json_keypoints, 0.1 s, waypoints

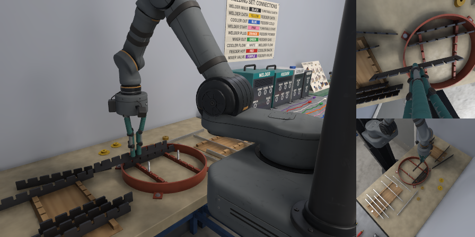R 524 108 97, 0 1 -100, 50 -86 -1, 11. Base. Camera -123 482 440, 72 -63 -30, -66 -75 -1
{"arm": {"points": [523.7, 107.2, 216.7, 515.9, 121.1, 96.8, 531.3, 94.7, 96.6]}, "base": [0.0, 0.0, 0.000]}

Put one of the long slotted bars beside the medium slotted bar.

{"arm": {"points": [546.1, 6.3, 207.0, 541.4, 14.7, 87.0, 551.3, -2.7, 87.1]}}
